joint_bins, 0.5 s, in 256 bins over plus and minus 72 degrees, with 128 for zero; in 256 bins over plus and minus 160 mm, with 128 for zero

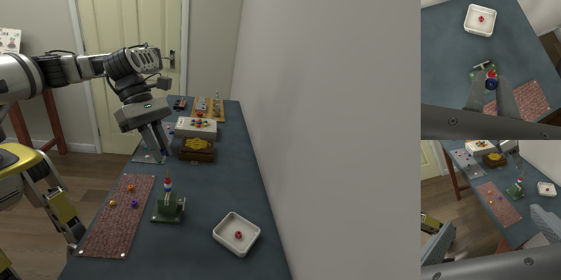R joints 54 63 -15 114 -56 84 -45, 376 -191 272, 15 84 -52, 96 -1 27, 110. L joints 102 39 -88 105 -108 75 56, 538 112 164, 57 -13 -81, -22 -97 0, 16. Torso joints 393. Camera 789 -239 442, -32 81 -48, 91 41 9

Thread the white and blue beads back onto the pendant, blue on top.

128 128 128 128 128 128 128 255 127 122 128 118 128 126 123 30 128
